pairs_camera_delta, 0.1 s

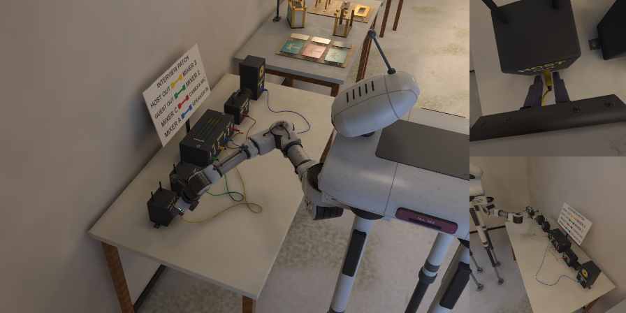R -223 210 1758, -46 53 72, 39 -61 69, 20. Base. Camera 1361, 0 -76 -65

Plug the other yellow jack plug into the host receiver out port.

rotation rx=+0.2 ry=+0.0 rz=+0.1 grip=+6
